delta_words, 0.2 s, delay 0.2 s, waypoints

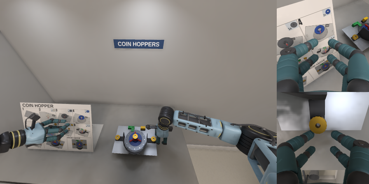R 131 597 287, -1 100 0, 5 0 100, 31, tips 19 -24 131, 19 23 131, -19 23 131, -19 -24 132. L -371 436 266, 46 57 68, 83 0 -56, 18, tips 18 17 130, 19 -17 131, -19 -17 131, -19 17 131. Base. Camera 665, 0 63 78, 100 0 0

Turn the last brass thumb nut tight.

R left 37 near 15 tipright 1 close 1t501502500i500500500m500500500r500501499 L left 3 down 2 away 2 tipaway 0 open 1t500500500i500499500m500500500r500500500 B500500500
